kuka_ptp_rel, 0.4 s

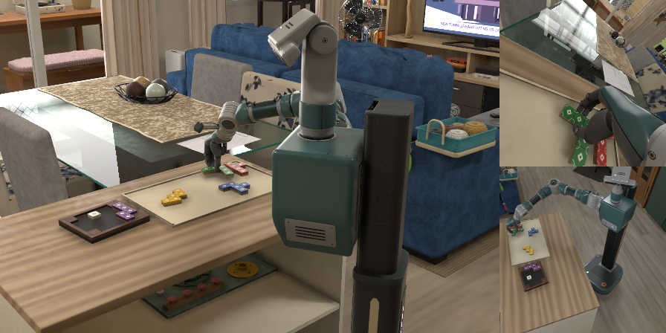R joints 104 78 -121 75 66 -48 54, 540 -608 41, 1 0 -100, 72 -69 0, 23, tips 16 27 124, 23 65 125, 6 65 126, -10 40 60, -21 40 54. Torso joints 612. Base. Camera -241 1220 788, 32 -88 -35, -94 -34 0

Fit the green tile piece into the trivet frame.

PTP_REL {A1 0.48, A2 0.21, A3 0.56, A4 0.30, A5 0.01, A6 -0.94, A7 -0.45}
GRIP(8.1)
SET_ring({ring_x 0.2, ring_y 1.1, ring_z -2.6})
SET_little({little_x -0.7, little_y 1.0, little_z -2.3})
